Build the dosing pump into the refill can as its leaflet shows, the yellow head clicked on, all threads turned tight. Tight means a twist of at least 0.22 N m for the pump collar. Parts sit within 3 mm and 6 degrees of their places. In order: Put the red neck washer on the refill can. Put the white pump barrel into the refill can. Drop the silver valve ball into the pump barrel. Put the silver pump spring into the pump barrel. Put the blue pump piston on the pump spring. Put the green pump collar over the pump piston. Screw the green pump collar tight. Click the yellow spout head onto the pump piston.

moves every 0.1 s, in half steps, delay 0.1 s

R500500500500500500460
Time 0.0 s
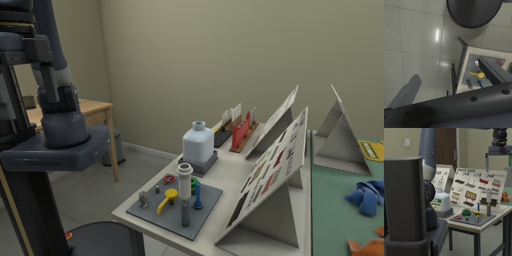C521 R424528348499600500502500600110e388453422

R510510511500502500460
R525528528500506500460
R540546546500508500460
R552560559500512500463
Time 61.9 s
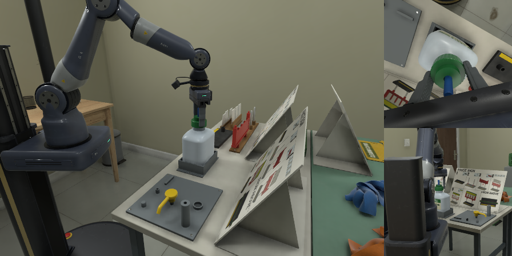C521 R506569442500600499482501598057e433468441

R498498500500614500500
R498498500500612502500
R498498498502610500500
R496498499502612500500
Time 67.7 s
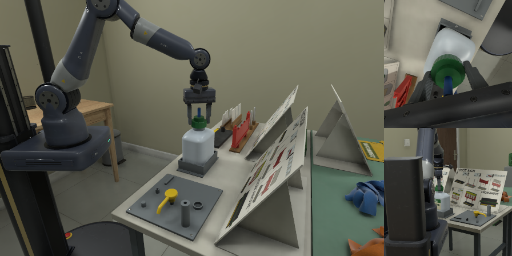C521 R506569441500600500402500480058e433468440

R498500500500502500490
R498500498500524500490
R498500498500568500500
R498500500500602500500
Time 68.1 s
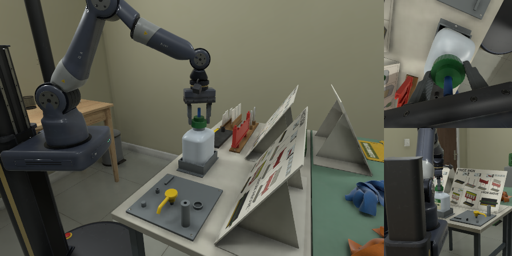C521 R506569441500600500400500493058e433468440

R498500500500612500500
R498500500500612500500
R498500498500612500500
R498500498500612502500
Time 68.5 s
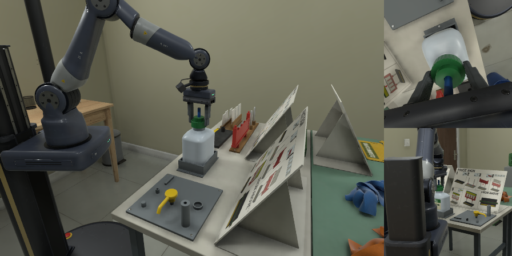C521 R506569442500600500420500561058e432468440

R500500498500610502500
R498500500500612502500
R498500500500614500500
R498500498500612500500
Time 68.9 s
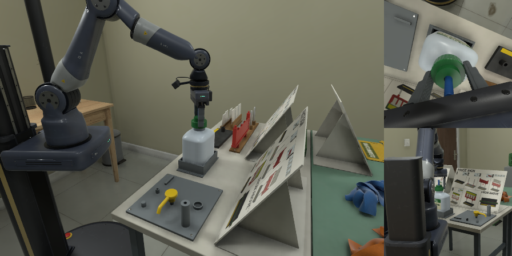C521 R506569442500600500492500600058e433468440

R498500498500612502500
R498500498500612502500
R498500498500610502500
R498500498500612500500
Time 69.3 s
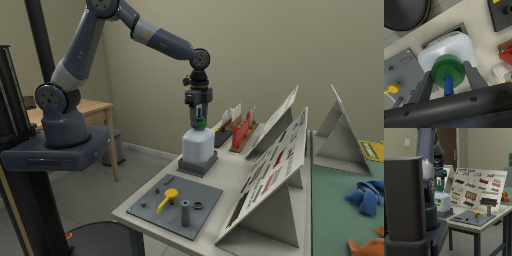C521 R506569442500600500568500573058e433468440

R498500498500614500500
R498500500500614500500
R498500498500610502500
R498500498500612502500
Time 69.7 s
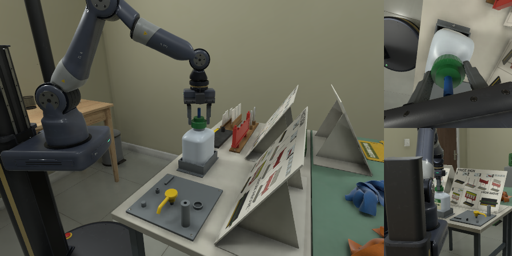C521 R506569442500600500600500498058e433468440

R498500498502610500500
R498500498500612500500
R498500500500610502500
R498500500500588502500
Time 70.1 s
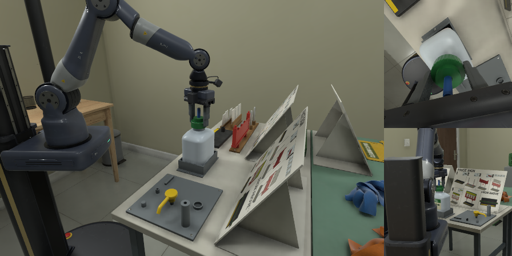C521 R506569441500600500565499424058e433468440

R498500500502542500500
hold
hold
R498500498502500500510
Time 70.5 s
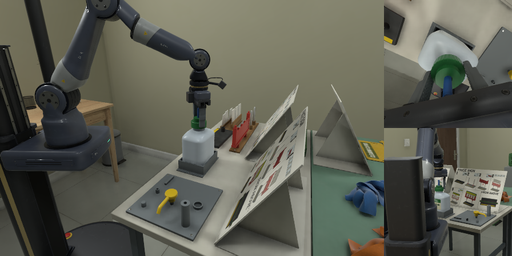C521 R506569441500600499531499405058e433468440

R498500498502500500508
hold
R498498500
R498498500500492500500
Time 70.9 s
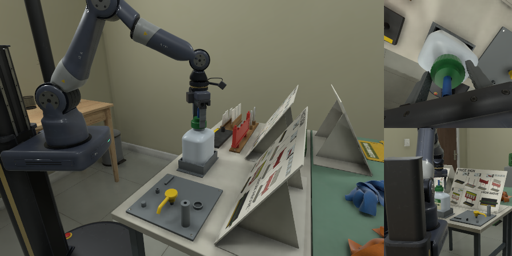C521 R506569441500600500531500405066e433468440

R498498500500454500500
R498498498500412500500
R498498498500392500500
R498498498500388500500
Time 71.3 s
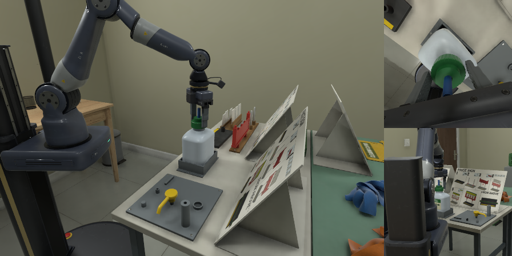C521 R505569441500600500568500427066e433468440

R500500500500388500500
R500500500502388498500
R498498500502388498500
R496498499500388500500
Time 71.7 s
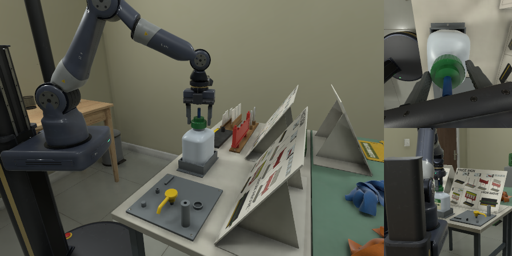C521 R506570442500600500600500492066e433468440

R498498498500388500500
R500500498500388500500
R498498498500388500500
R498498500500388500500
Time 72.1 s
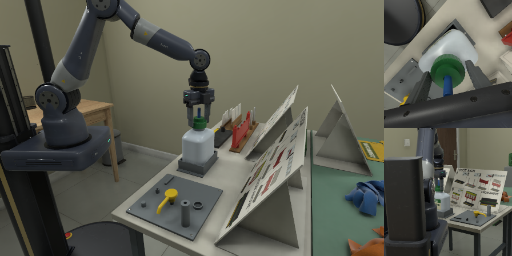C521 R506569441500600500566500575066e433468440

R498498500502388498500
R498500498502390498500
R498500498500388500500
R498498498500388500500
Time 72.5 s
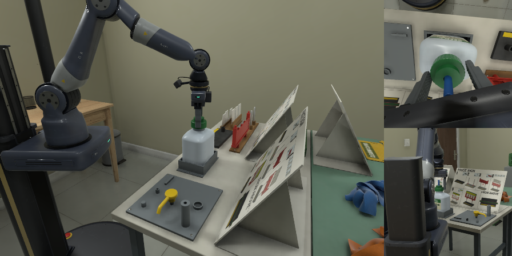C521 R505569442500600500499500600066e433468440

R498498500500388500500
R498498498500390498500
R500500498500390498500
R500498498500390500500
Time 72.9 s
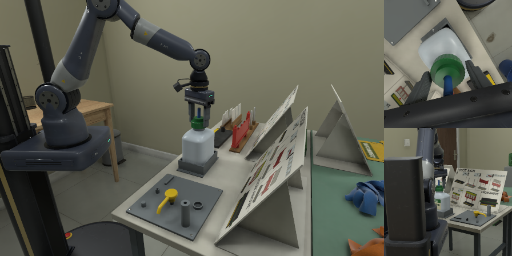C521 R505569442500600500424500565066e433468440

R498498500500386500500
R498498500500388498500
R498500498500390498500
R498500498500394500500
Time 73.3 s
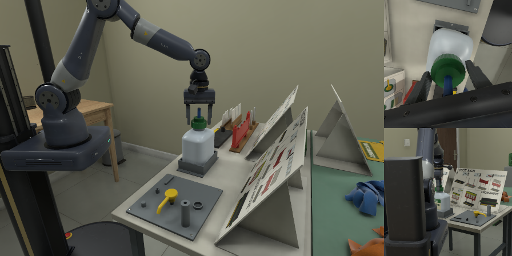C521 R506569442500600500401500489066e433468440

R498498500500436500500
R498498500500476500500
hold
R498498498502500500460
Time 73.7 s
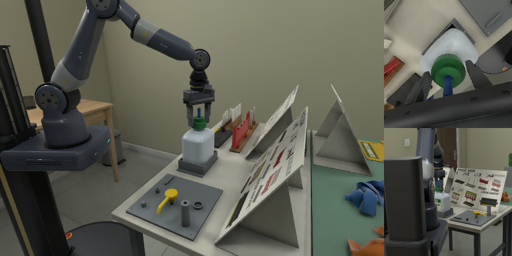C521 R506569442500600499419500442066e433468440

R500498498502500500460
R500498498500500500460
R498500498500502500490
R498500498500508500490
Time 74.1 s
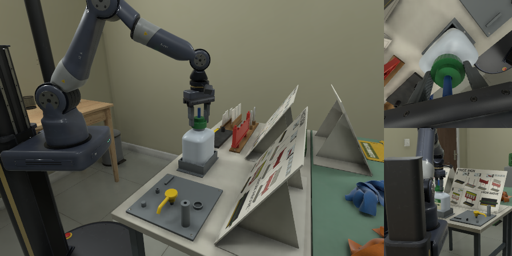C521 R506569442500600500419500442058e433468440

R498500498498546500490
R498500500498586500500
R498500498500606500500
R498500498500610500500
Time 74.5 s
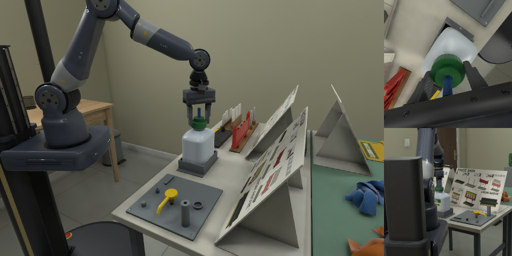C521 R506569442500600500404500472057e433468440

R498500498500610502500
R498500498500608502500
R498500500500610502500
R498500500500612502500
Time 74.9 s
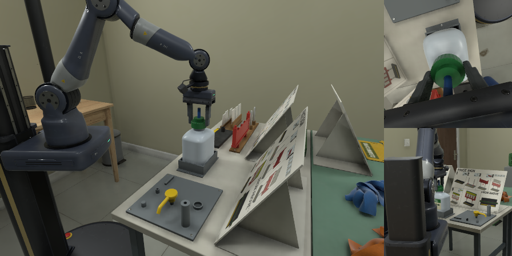C521 R506569441501600500420501560057e433468440

R498500498500610502500
R498500498500610502500
R498500500500610502500
R498500500502610502500
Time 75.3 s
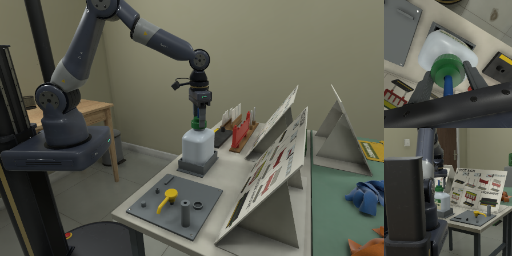C521 R506569441500600499480501598057e433468440

R498500500502610502500
R498500500502608500500
R498500500502610500500
R498500498502610500500
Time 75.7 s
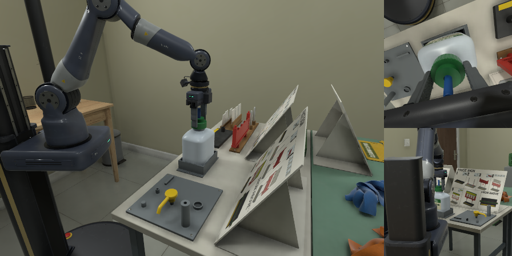C521 R506570442500600499566501575057e433468440

R498500498500610500500
R498500500500610500500
R498500500500610500500
R498500500500612500500
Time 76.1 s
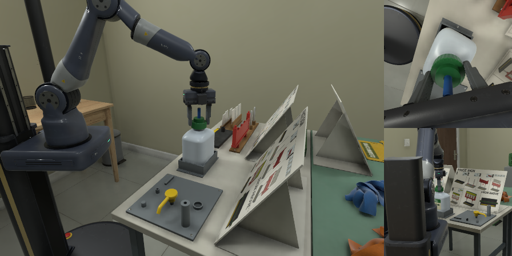C521 R506570442500600500600500502057e433468440

R498500498500610500500
R498500498500602500500
R498500500500564500500
R498500500500526500500
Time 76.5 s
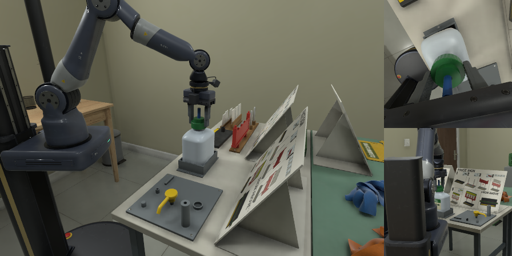C521 R506570441500600500575500434058e433468440

hold
hold
R498500500500502500511
hold
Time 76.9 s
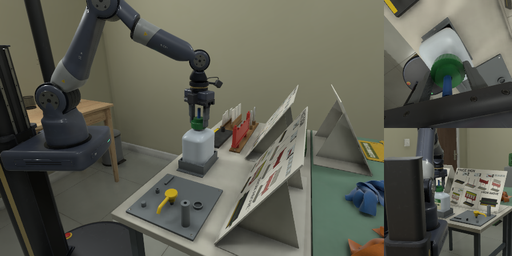C521 R506570442500600500572500430057e433468440

hold
R500498498
R500494498
R498474498
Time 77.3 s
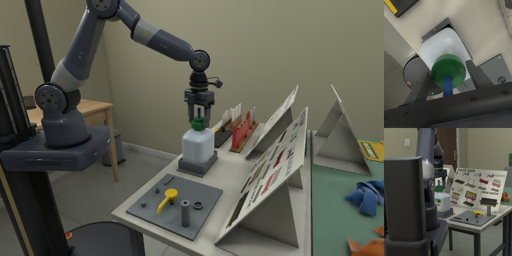C521 R506570442500600500571500430068e433468440

R495452495500500500483
R487446468502496500500
R478456439502492500500
R471486418502490500500
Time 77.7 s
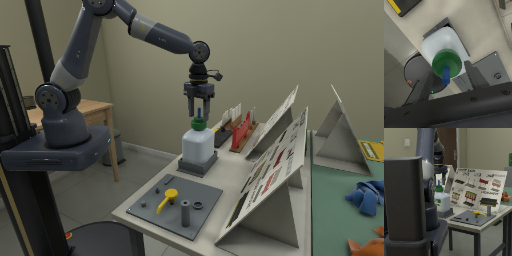C521 R505562439500600500572500431057e429465439

R468516410502488498500
R467532408502488498500
R468538410502490498500
R468544414502490500500
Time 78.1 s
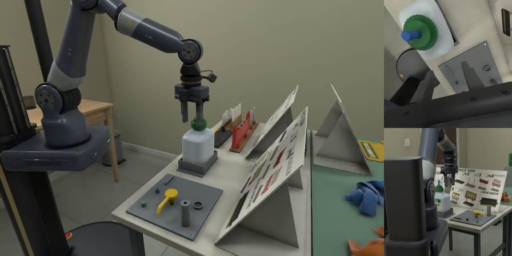C521 R498563420501600502578500437051e425463432

R468546414500488500500
R470548416500488498500
R471552418500490498500
R469556418502490498500
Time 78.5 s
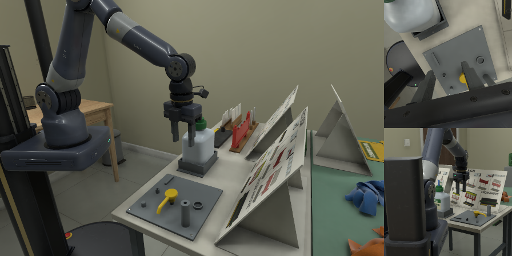C521 R491575400502600504583501445051e427466420

R471558422502490498500
R475564429500490498500
R478570439500490498500
R484560460500492500500
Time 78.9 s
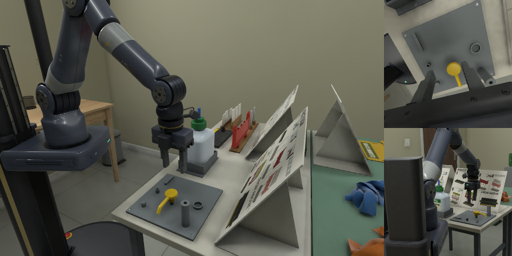C521 R485589384502600505587500451051e431473409

R491544479500494500500
R497522494
hold
hold
